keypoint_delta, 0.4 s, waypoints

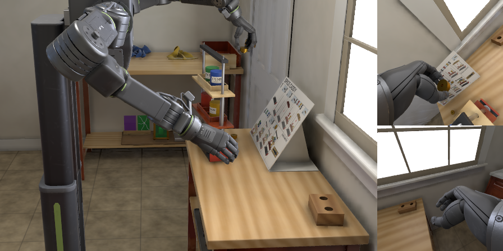R 104 494 1230, 41 71 58, 82 0 -58, 24, tips 13 21 104, 18 58 106, 3 58 105, -11 58 103, -23 60 91. L 204 345 1852, -8 99 8, -100 -8 -5, 22, tips 12 -22 104, 18 -58 106, 3 -56 105, -10 -50 102, -23 -53 91. Base. Camera 796, 0 33 94, 100 -1 0

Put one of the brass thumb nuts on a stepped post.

R500500500t500500500i500501499m500500500r500500500l500499500 L449484521525505483496500488t502489497i500508498m500503499r500499500l500500500 B500500500
